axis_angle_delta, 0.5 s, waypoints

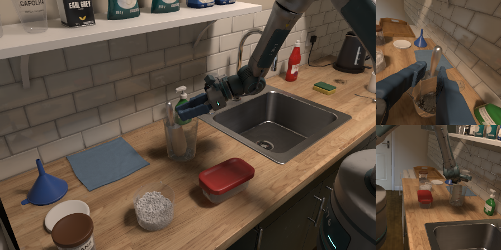R 589 -315 182, 90 15 -42, 16 -99 0, 27. Camera 481 543 643, 8 -85 -51, -100 -10 0

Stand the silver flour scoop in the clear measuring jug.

position: -5.8 -0.7 5.2; rotation: 0.35 0.69 0.63 0.1
